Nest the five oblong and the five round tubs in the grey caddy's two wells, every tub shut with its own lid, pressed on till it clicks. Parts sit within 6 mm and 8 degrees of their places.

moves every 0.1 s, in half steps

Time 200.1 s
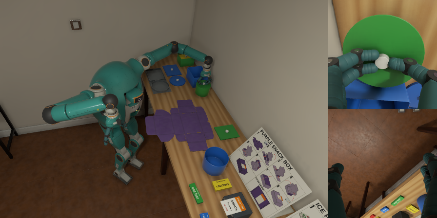C544 R450735442500600500555500584126t500425646i512574647m488574647e379700440 L606787625504600499404503474013t500517629i512487631m488486631e537722661

L500460486t500487492i500511493m500512493
L498454470500502500500t500486491i500513492m500513492
L497452446500504500500
L499454424500504500500
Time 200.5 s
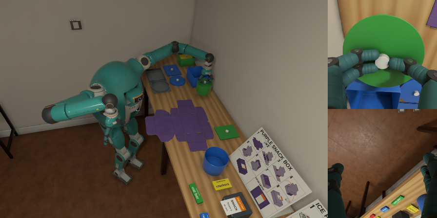C544 R449735442500600500555500584126t500425646i512574647m488574647e378700440 L605778619504600498403503475013t500517629i512487631m488486631e539721659

L499454414500506500500e529502460
L497454412500506500500
L497452410500506500500
L497454412500506500500
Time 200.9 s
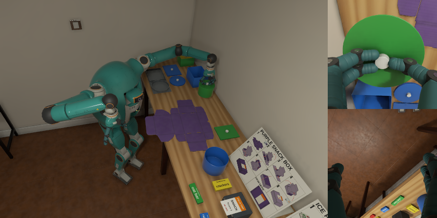C544 R449735442500600500555500584126t500425646i512574647m488574647e379700440 L605766597504600498402504480013t500517629i512487631m488486631e546722648

L497456412500504500500
L499458416500504500500
L499462426500504500500
L497468438500504500500
